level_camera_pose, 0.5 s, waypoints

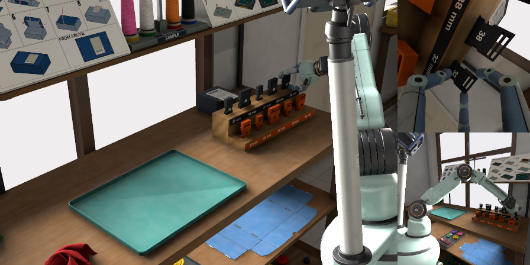R 349 735 1885, -60 49 63, -36 -87 34, 54, tips 0 -35 147, 30 18 147, -30 18 147. Base. Camera 879, 0 46 89, 100 1 0
R587684721440549563464413534054t500500500i500500500m500500500 B500500500

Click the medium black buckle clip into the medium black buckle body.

R588673720440548563465413533057t500497500i503501500m498501500
